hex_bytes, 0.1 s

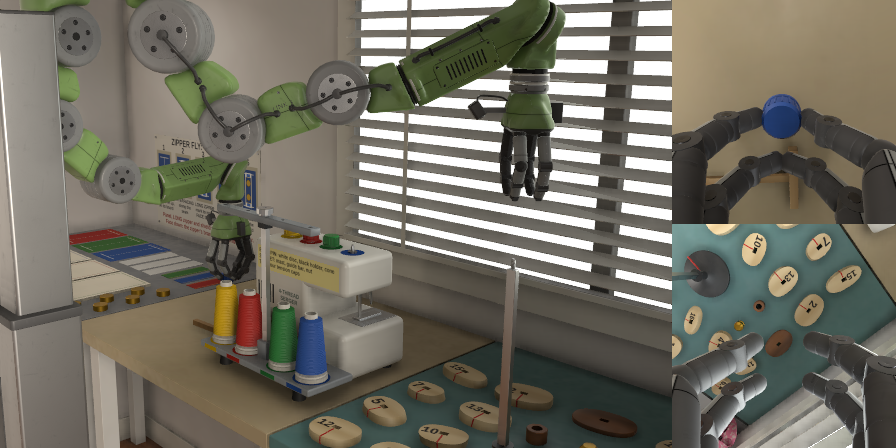R 294 215 1218, 0 100 0, -3 0 100, 30, tips 19 -23 147, 18 23 146, -18 23 146, -18 -23 146. L -244 531 1816, 1 100 0, 73 -1 68, 24, tips 19 18 147, 18 -22 146, -18 -6 142, -18 5 142. Base. Camera 606, 0 22 98, 100 -1 0

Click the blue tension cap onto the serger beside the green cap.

800800800800800800C39800800800800800800800800800800800800748806721800800800ECC800800800800800800800800800800800800800800800
